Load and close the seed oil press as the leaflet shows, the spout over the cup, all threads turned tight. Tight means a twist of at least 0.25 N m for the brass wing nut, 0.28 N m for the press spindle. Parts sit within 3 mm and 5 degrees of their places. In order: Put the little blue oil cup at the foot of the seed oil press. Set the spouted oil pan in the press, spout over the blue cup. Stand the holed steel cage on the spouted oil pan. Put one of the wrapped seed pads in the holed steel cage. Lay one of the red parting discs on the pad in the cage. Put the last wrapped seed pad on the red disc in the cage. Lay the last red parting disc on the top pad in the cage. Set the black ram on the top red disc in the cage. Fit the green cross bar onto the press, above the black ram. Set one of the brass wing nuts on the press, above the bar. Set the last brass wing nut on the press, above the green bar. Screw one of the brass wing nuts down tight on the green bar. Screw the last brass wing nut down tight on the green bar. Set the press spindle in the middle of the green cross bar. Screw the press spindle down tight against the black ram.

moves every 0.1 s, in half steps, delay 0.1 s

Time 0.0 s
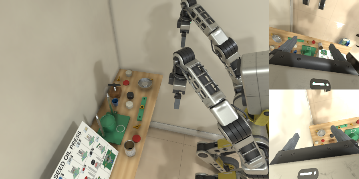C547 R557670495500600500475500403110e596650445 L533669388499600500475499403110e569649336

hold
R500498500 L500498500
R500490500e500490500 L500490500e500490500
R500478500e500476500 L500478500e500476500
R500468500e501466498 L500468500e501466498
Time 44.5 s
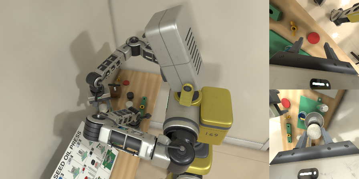C547 R439715413500600500403500477048e487655467 L481756391500600500523500403072e452654344

R500506500
R500514500
R503522499
R503524499
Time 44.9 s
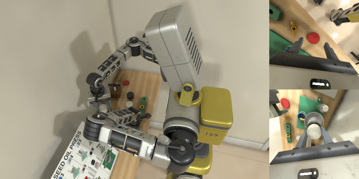C547 R439717413500600500403500477048e487655467 L481756391500600500523500403072e452654344

R500522500
R499518502
R500512500
R500506500500500500512
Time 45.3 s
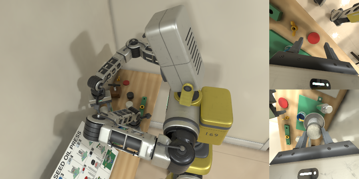C547 R439722413500600500403500477048e487658467 L481756391500600500523500403072e452654344

hold
hold
hold
hold
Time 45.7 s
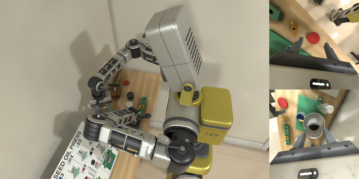C547 R439722413500600500403500477060e487658467 L481756391500600500523500403072e452654344

hold
R502484510
R506470525500498500512
R515478555500496500500
R519496583500494500500
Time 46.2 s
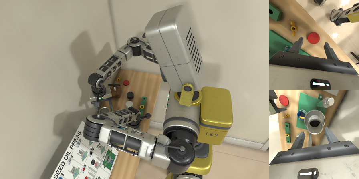C547 R440718417499600500403499476072e488657469 L481756391500600500523500403072e452654344

R524508598500492500500
R525516599501492498500
R524520597501492498500e557504550
R524520597500492500500e562500548
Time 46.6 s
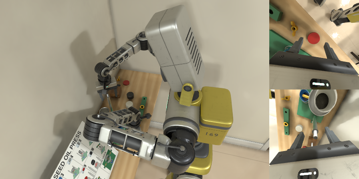C547 R446721439500600500405500470072e500657482 L481755391500600500523500403072e452654344

R524518598500494500500
R524520598500494500500
R524520598500492500500
R524520598501492498500
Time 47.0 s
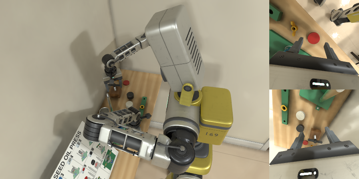C547 R451725460500600500406499465072e513658492 L481756391500600500523500403072e452654344

R524520598501494498500
R524520598502494501500
R524520598502492501500
R524524597500492500500
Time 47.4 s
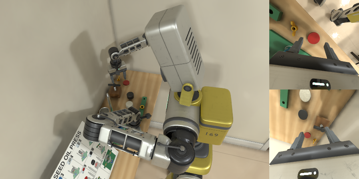C547 R457729482500600500408500460072e525661497 L481756391500600500523500403072e452654344

R522534591500494500500
R519548583500494500500
R515568568500494500500e498514499
R512582551502494501500
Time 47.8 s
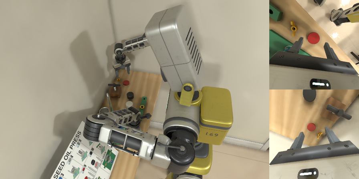C547 R462739502500600499411500455072e531663498 L481755391500600500523500403072e452654344

R507582529502496501500
R503572512
R501542503
hold
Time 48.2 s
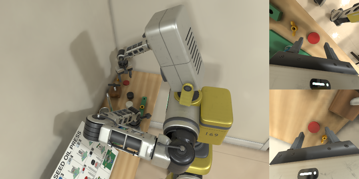C547 R463755507500600500412500453072e528669497 L481756391500600500523500403072e452654344

hold
hold
R501510503
R501518503
R502524501500498500500
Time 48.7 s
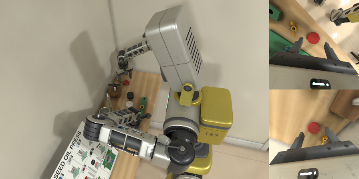C547 R463756508500600500412500453072e527670497 L481756391500600500523500403072e452654344

R500526500
R500524500
R500518500
R500510500
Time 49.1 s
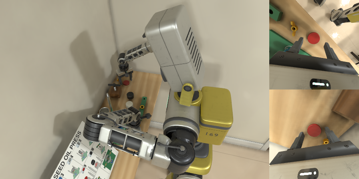C547 R463762508500600500412500452072e526672496 L481756391500600500523500403072e452654344

R500506500
hold
hold
R498500499500500500467
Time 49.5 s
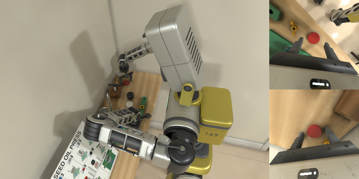C547 R463764508500600500412500452072e525673495 L481756391500600500523500403072e452654344

hold
hold
hold
R500498500
R500490500
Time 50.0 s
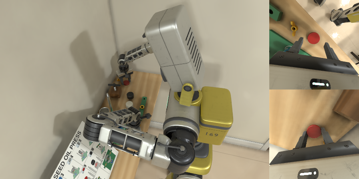C547 R463764508500600500412500452047e525673495 L481756391500600500523500403072e452654344

R502482501
R502474501
R500470500
R498474499
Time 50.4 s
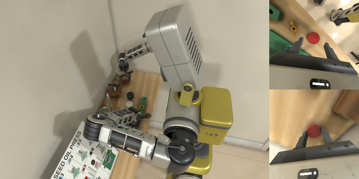C547 R464760508500600500412500452047e526671496 L481756391500600500523500403072e452654344

R500484500
R500492500
hold
hold
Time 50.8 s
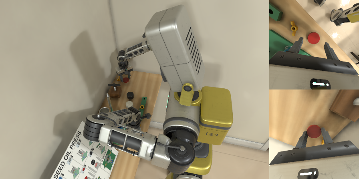C547 R463756508500600500412500452047e528670497 L481756391500600500523500403072e452654344

hold
R505484474
R510466443
R515452423
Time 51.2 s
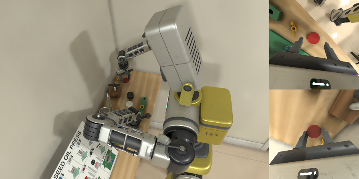C547 R464753504500600500412500452047e529669497 L481756391500600500523500403072e452654344

R515448413
R515446408
R517446409e507478503
R517446409
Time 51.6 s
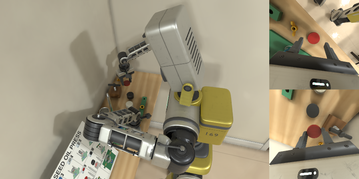C547 R467742484499600501412500452047e534665499 L481756391500600500523500403072e452654344

R515446408
R515446408
R515444408
R515446408
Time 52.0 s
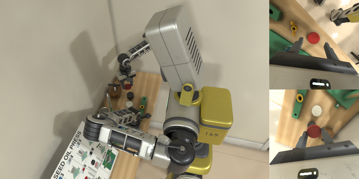C547 R471730464499600500412500452047e533661499 L481756391500600500523500403072e452654344

R513448407
R501450406e441476480
R486454406
R464462409
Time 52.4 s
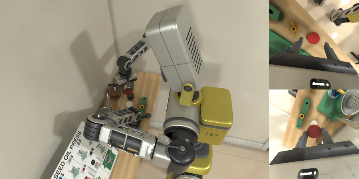C547 R472718443499600500412500452047e524657496 L481756391500600500523500403072e452654344

R446472416
R428484426
R416494433
R411502440
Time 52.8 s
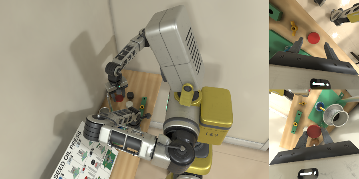C547 R458713426500600500412501453047e504654485 L481755391500600500523500403072e452654344

R410510446
R427524458
R448534470
R473524486
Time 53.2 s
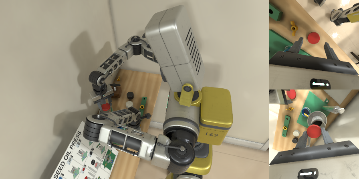C547 R441716415500600500412500452047e489655470 L481756391500600500523500403072e452654344

R492508499
hold
hold
R499506502
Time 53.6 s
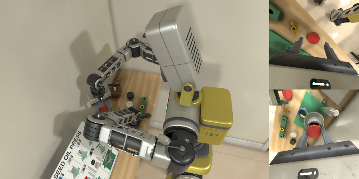C547 R439718414500600500412500452047e487657468 L481755391500600500523500403072e452654344

R499510502
R499512502
R500514500
R500514500
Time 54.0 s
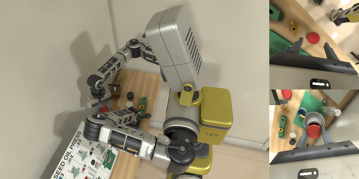C547 R439720414500600500412500452047e487658468 L481756391500600500523500403072e452654344

R500512500
R500508500
R500504500500500500512
hold
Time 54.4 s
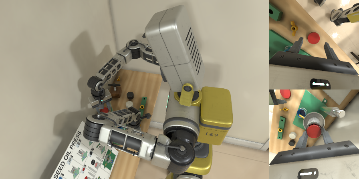C547 R439722414500600500412500452047e487659467 L481756391500600500523500403072e452654344

hold
hold
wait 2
R515482507e509482513
R535466516500500500513
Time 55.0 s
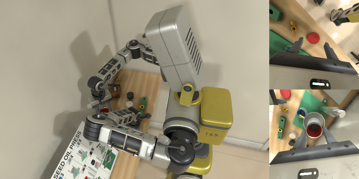C547 R439723414500600500412500452059e487659467 L481756391500600500523500403072e452654344

R564470529
R587484540
R594498549
R592514555
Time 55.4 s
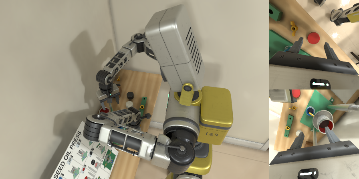C547 R452717420499600500412499452072e495655477 L481756391500600500523500403072e452654344

R577536563
R556554569
R533568572
R514578572
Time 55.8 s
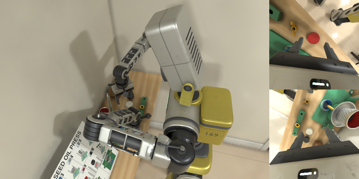C547 R469724433499600500412499452072e511659491 L481756391500600500523500403072e452654344

R502584569
R499586561e525524509
R496580547e512522503
R497566531e503520499
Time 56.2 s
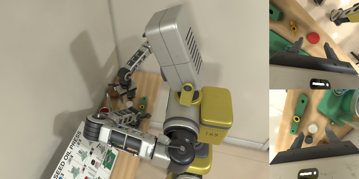C547 R471742448500600500412500452072e521665495 L481756391500600500523500403072e452654344

R500538515
hold
hold
hold
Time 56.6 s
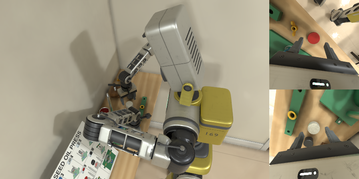C547 R470751452500600500412500452072e521668495 L481755391500600500523500403072e452654344

hold
hold
R499510502
R500522504
R500532504
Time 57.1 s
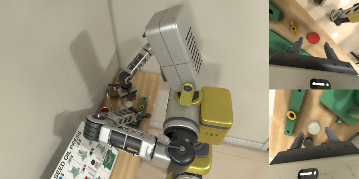C547 R470753452500600500412500452072e521668495 L481756391500600500523500403072e452654344

R499534502
R500528500
R500520500
R502512501
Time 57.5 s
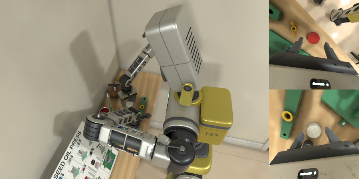C547 R470759453500600500412500452072e520671494 L481756391500600500523500403072e452654344

R500506500
hold
hold
R500500500500500500471
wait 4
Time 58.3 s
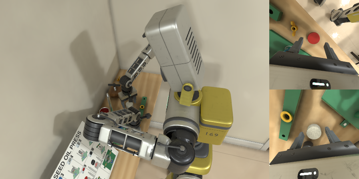C547 R470761453500600500412500452072e520672494 L481756391500600500523500403072e452654344

hold
hold
hold
R500498500
R500492500500500500495
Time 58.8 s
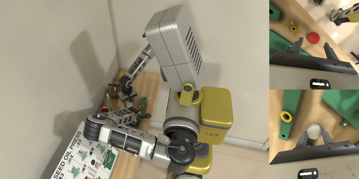C547 R470761453500600500412500452047e520672494 L481756391500600500523500403072e452654344

R500482500
R500474500
R500470500
R500474500
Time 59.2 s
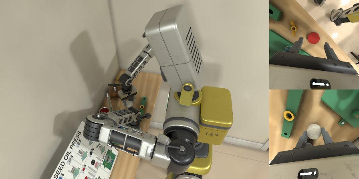C547 R470756453500600500412500452047e521671494 L481756391500600500523500403072e452654344

R500482500
hold
R500498500
hold
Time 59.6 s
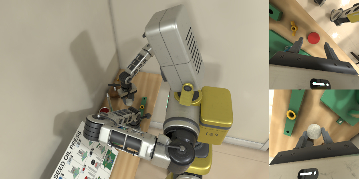C547 R470753453500600500412500452047e522669495 L481756391500600500523500403072e452654344

hold
R500470491
R500440480
R503422464
R503416449
